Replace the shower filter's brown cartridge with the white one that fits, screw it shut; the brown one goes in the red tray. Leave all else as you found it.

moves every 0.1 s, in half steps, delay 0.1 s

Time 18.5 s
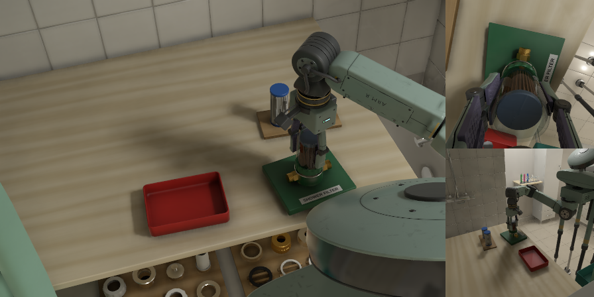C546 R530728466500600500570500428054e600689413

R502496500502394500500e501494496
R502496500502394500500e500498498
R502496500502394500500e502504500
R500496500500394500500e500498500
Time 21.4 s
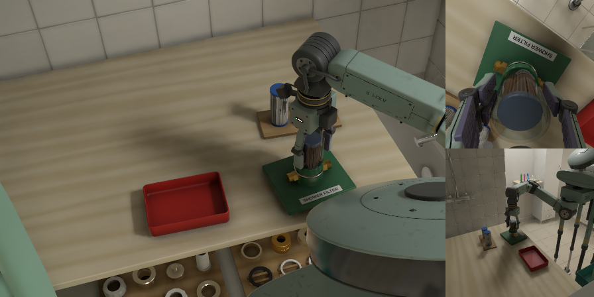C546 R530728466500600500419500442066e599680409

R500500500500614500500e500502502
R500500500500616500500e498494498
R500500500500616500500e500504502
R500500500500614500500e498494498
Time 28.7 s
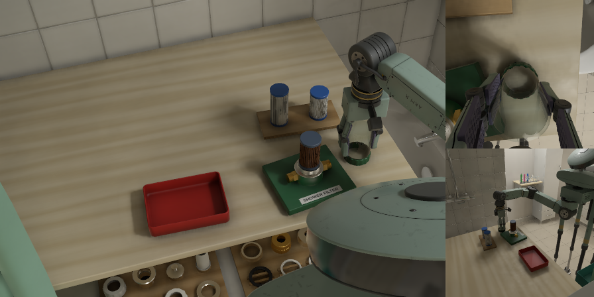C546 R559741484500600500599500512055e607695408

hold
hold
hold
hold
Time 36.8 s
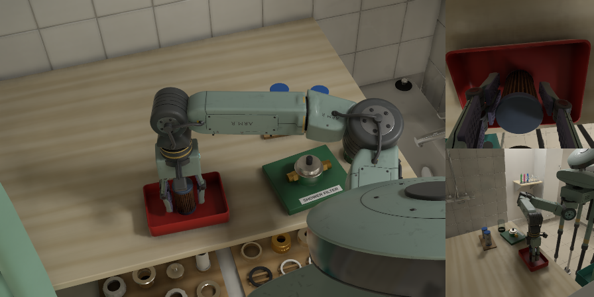C546 R463743450500600500599500512055e553688439

R500450500
R504422503500500500509
R509404508
R528414524500502500500
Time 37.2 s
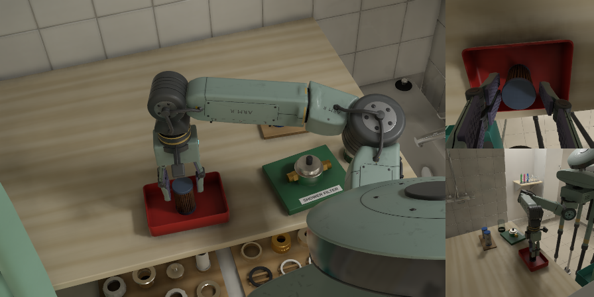C546 R464729451500600500599500512059e553682437

R552438546500506500500
R573462565500510500500
R581482570500512500500
R584492573500516498500
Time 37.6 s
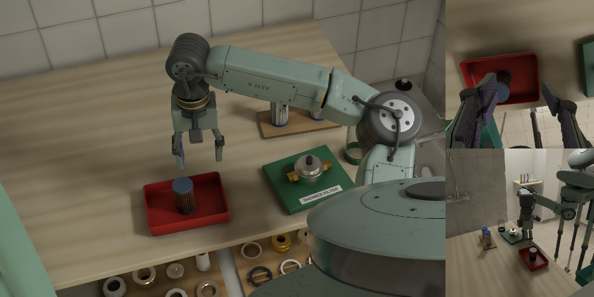C546 R478719462499600500600501506064e561680434

R584498573500518498500
R583498570500518500500e539502487
R583500570500518500500e535500486
R581498570500520498500
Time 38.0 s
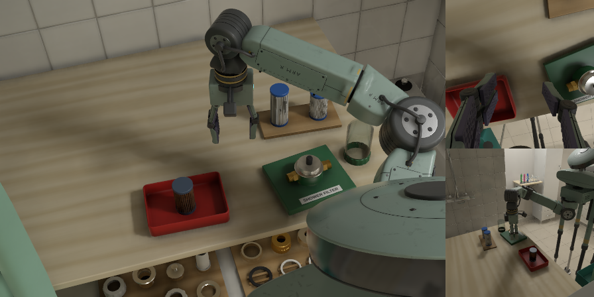C546 R495719477499600500600501493064e570681431

R584498573500520498500
R582500572500520500500
R581500570502520500500
R581498570502520498500
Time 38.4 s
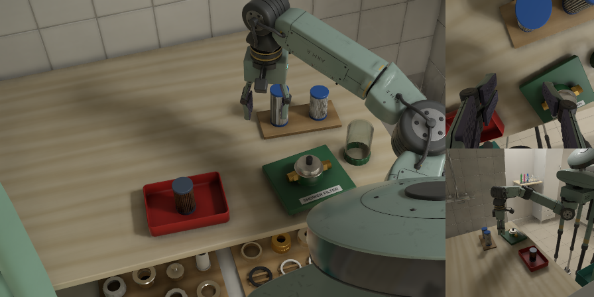C546 R512719493499600499598501478064e573683430

R583498570502518498500
R583498570500516500500
R581498570500516500500
R579498570502516498500
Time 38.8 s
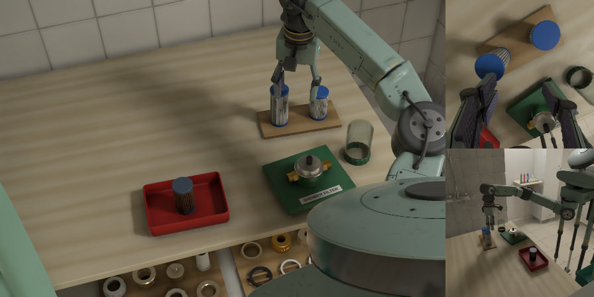C546 R530718507499600499594501466064e571684432

R566498561502514498500
R547500543502510498500
R521500520
hold
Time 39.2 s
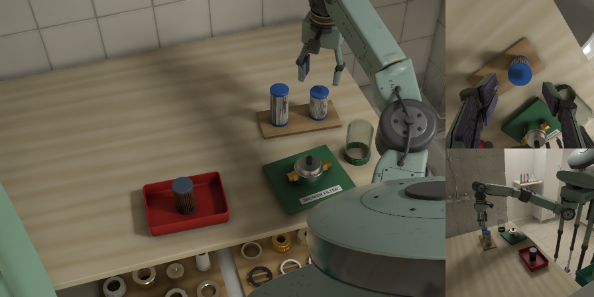C546 R541718517499600499591501459064e566685434

hold
hold
hold
R500524500
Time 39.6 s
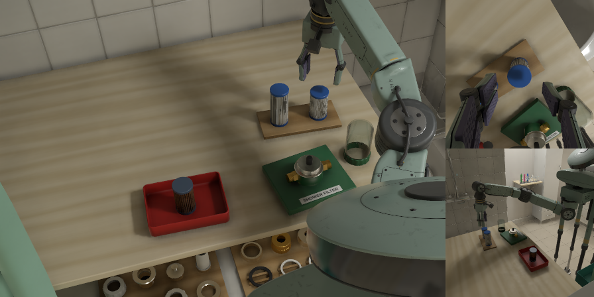C546 R540718517500600500591500459064e566685434

R500552500
R502574500
R500580502
R500574500
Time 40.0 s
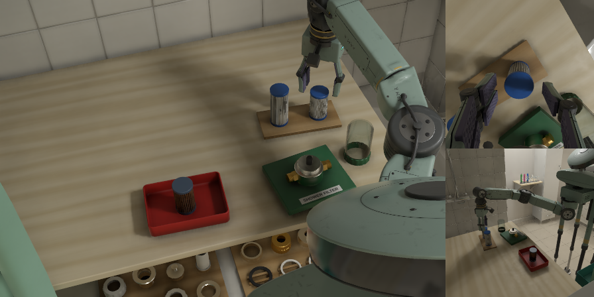C546 R541731517500600500591500459064e572691434

R500558500500500500491
R500538500
R500528500
R500514500
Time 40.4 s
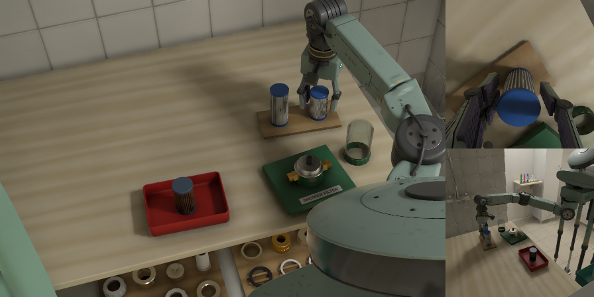C546 R540741517500600500591500459055e575695434

hold
hold
R500500500500500500460
R500500500500500500460
R500500500500500500460
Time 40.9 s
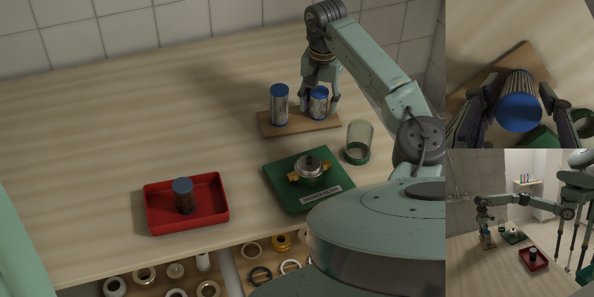C546 R540742517500600500591500459053e575696434

R500500500500500500460
R500500500500500500460
R500500500500500500490
R500500500500500500490
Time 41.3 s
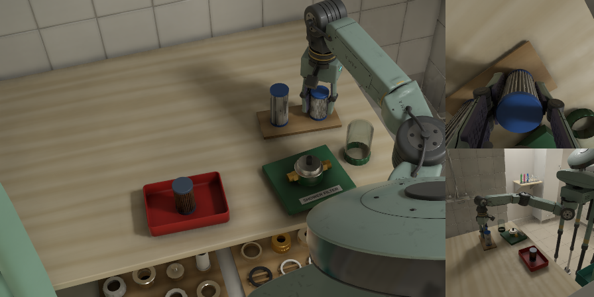C546 R540742517500600500591500459042e575696434

R500500500500500500490
R500496500
R500482500
R500462500
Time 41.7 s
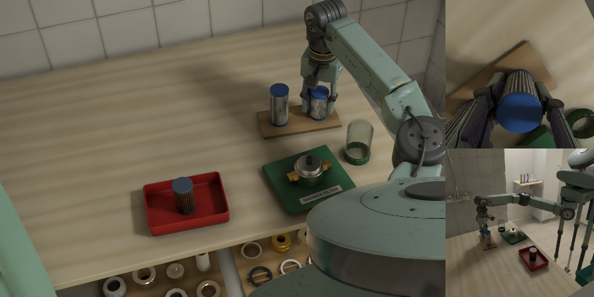C546 R540741517500600500591500459042e574695434

R501432496
R498412489
R492406468
R488412443
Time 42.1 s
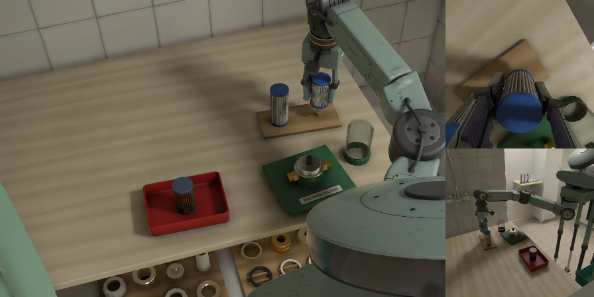C546 R540727515500600500591500459042e572687433

R485428418
R481448403
R477466392
R478480388
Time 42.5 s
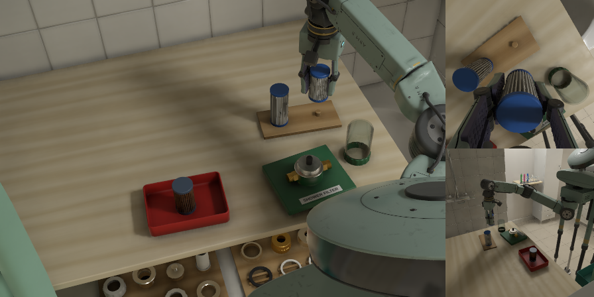C546 R537713498500600502591500459042e584680423

R477490386
R478498388e548486450
R480508401e541490457
R483512417
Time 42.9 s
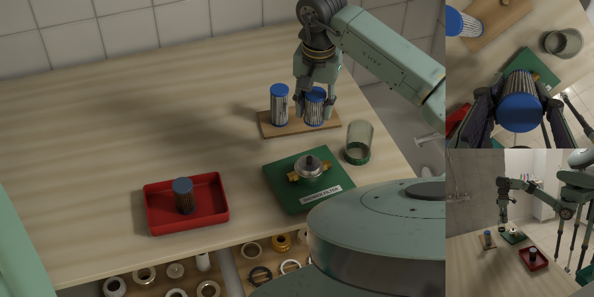C546 R532711475500600502591500459042e594677412

R491510451
hold
hold
hold
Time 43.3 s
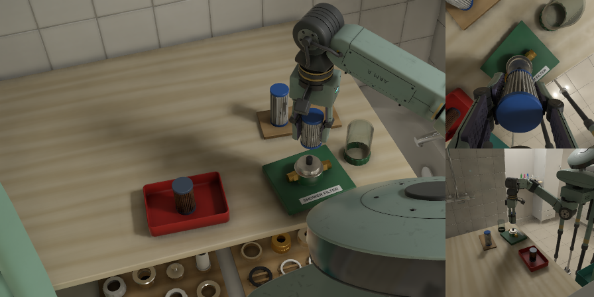C546 R530712466500600500591500459042e597677410

R498530500
R498556500
R500558500
R500544500
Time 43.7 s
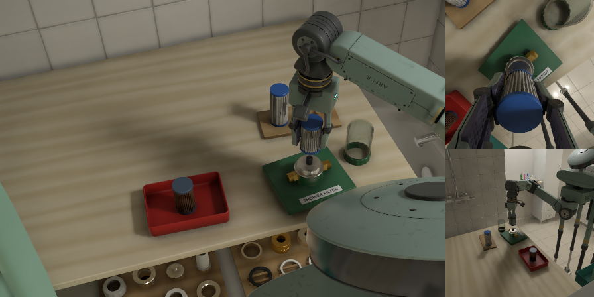C546 R530720466500600500591500459042e599681411

R500532500
R500524500
R500520500
R500524500
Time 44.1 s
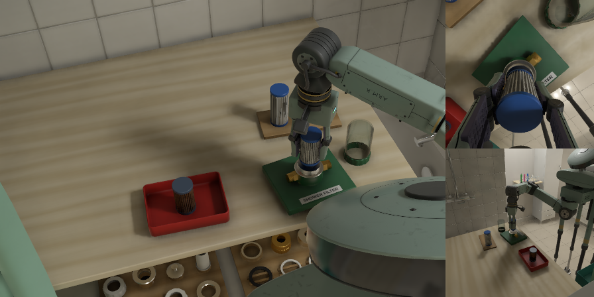C546 R530726466500600501591500459042e600683411

R500528500498500500500
R500528500
R500520500
hold
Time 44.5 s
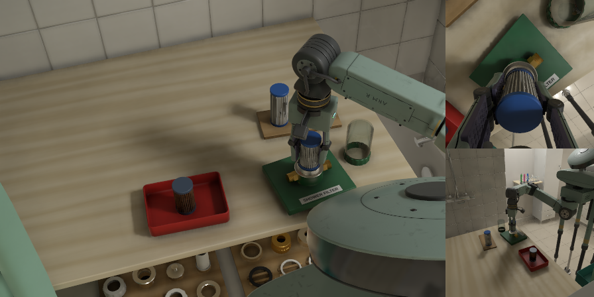C546 R530729466500600500591500459042e600685411

hold
R500508500
R500500500
R500498500
hold
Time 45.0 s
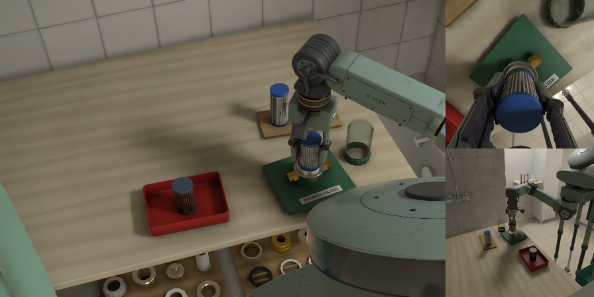C546 R530729466500600500591500459042e600685411

hold
R500498500500500500513
hold
hold
hold
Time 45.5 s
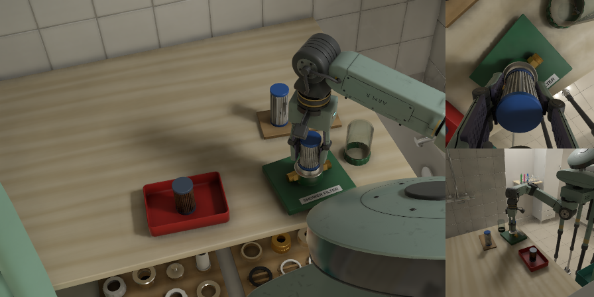C546 R530728466500600500591500459051e600685411

hold
hold
R500482500500500500525
R500448500
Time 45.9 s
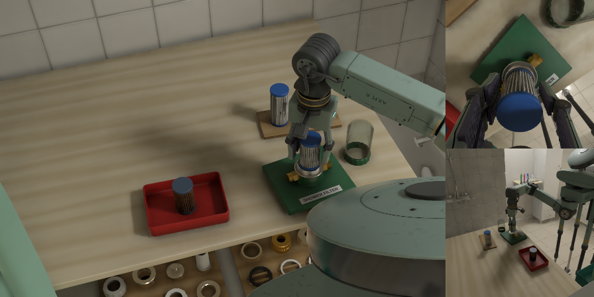C546 R530727466500600500591500459056e600684411

R507420503
R522410512e483458491
R545434529
R571478544
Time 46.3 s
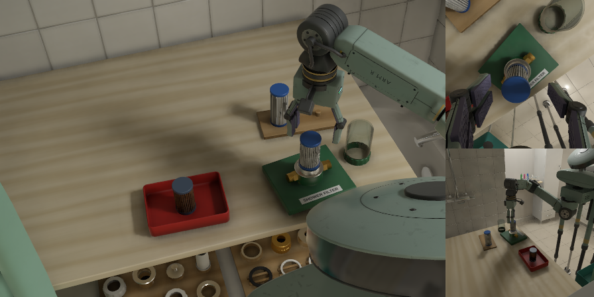C546 R535711469500600500591500459080e597677409

R587518555
R593538556
R586546551
R570548541
